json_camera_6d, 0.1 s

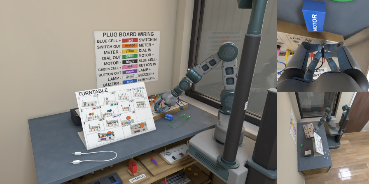R 134 111 1337, -58 62 53, -81 -34 -48, 16, tips 0 -18 157, 18 0 157, 0 17 157, -18 0 157. Base. Camera 610, 2 -94 -33
{"arm": {"position": [0.134, 0.111, 1.337], "rotation": [0.110, 0.707, -0.699, -0.809, -0.345, -0.476], "gripper": 0.016, "thumb": [0.000, -0.018, 0.157], "index": [0.018, 0.000, 0.157], "middle": [0.000, 0.017, 0.157], "ring": [-0.018, 0.000, 0.157]}, "base": [0.000, 0.000, 0.000]}

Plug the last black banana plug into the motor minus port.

{"arm": {"position": [0.133, 0.117, 1.339], "rotation": [0.112, 0.705, -0.701, -0.812, -0.342, -0.473], "gripper": 0.002, "thumb": [0.000, -0.018, 0.157], "index": [0.018, 0.000, 0.157], "middle": [0.000, 0.001, 0.149], "ring": [-0.002, 0.000, 0.149]}, "base": [0.000, 0.000, 0.000]}
